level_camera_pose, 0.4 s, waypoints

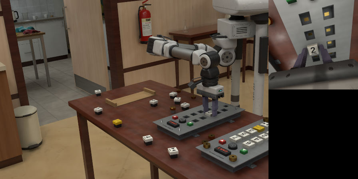R 279 536 1298, 0 100 1, -55 0 84, 39. Base. Camera 585, -2 30 95, 100 8 0
R570634574500600501445500584039 B500500500

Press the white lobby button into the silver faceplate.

R565622584500600501437500578048
